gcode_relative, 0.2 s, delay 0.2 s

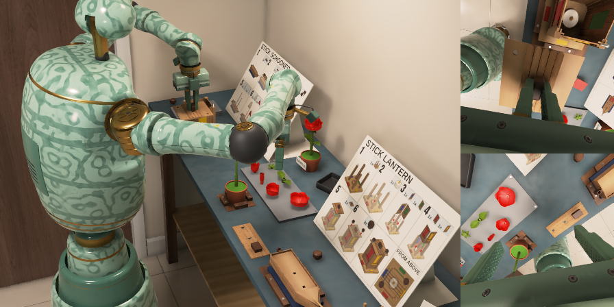R 460 -312 234, 0 0 -100, -58 -82 0, 110. L 419 160 184, 2 -1 -100, 99 -16 2, 13. Base. Camera -392 -1575 1143, 41 75 -51, 88 -48 0

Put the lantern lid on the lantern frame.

T2 G91 G1 X2.8 Y41.1 Z1.7 A0.2 B0.0 C0.4 S0.1
